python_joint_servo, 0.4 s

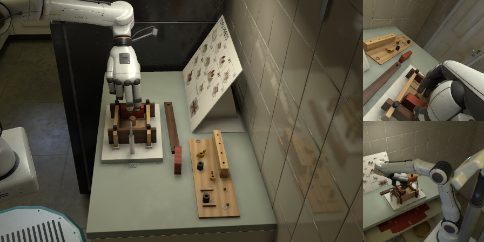R joints -11 12 97 -69 110 88, 548 -46 114, -1 -3 -100, -28 -96 3, 34, tips 22 37 176, 34 92 178, 9 93 178, -14 61 84, -32 57 75. Torso joints 404. Base. Camera 204 -1141 950, 34 70 -62, 91 -41 3
arm.servo_j([-0.187, 0.215, 1.697, -1.212, 1.913, 1.528])
arm.gripper.move(0.034)
arm.move_thumb(0.022, 0.037, 0.176)
arm.move_index(0.034, 0.092, 0.178)
arm.move_middle(0.009, 0.093, 0.178)
arm.move_ring(-0.014, 0.061, 0.084)
arm.move_little(-0.032, 0.057, 0.075)
torso.move(0.404)
base.move(0.000, 0.000, 0.000)

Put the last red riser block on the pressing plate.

arm.servo_j([-0.035, 0.068, 1.822, -1.145, 1.479, 1.259])
arm.gripper.move(0.033)
arm.move_thumb(0.022, 0.039, 0.176)
arm.move_index(0.034, 0.093, 0.178)
arm.move_middle(0.009, 0.094, 0.178)
arm.move_ring(-0.014, 0.057, 0.093)
arm.move_little(-0.030, 0.056, 0.083)
